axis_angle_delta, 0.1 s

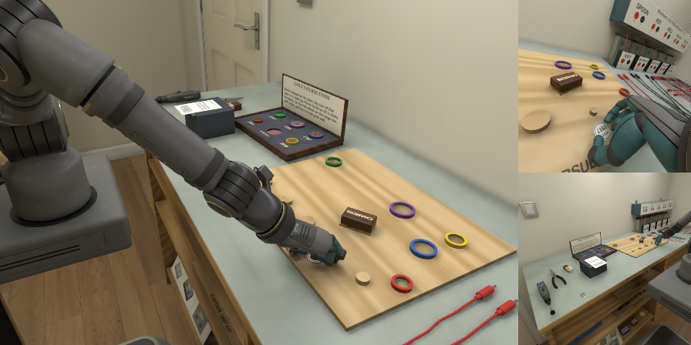R 444 -313 7, 31 28 -91, 67 -74 0, 15, tips 14 20 90, 15 58 91, 5 37 60. Base. Camera 145 -716 456, 37 78 -50, 90 -43 0

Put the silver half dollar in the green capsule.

position: 0.1 0.0 0.7; gripper: 1.2; thumb: 0.0 0.1 -0.1; index: 0.1 -0.4 -0.1; middle: 0.0 0.0 -0.2
base: 0.0 0.0 0.0
